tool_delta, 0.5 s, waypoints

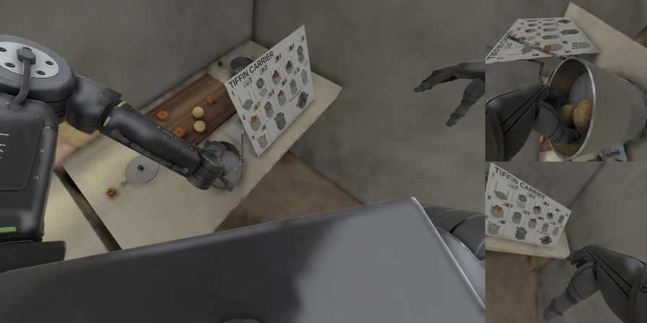R 411 282 283, 0 100 0, -17 0 98, 81, tips 13 -11 103, 18 89 104, 3 90 105, -11 90 102, -24 88 86. L -100 527 278, -37 91 16, -39 0 -92, 27, tips 13 -12 105, 12 -65 106, 5 -37 57, -8 -35 51, -18 -34 46. Base. Camera 618, 0 89 46, 100 0 0

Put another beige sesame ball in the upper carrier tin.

R500500500 L500500500499500499507t500504500i500495500m500501503r500501502l500501502 B500500500
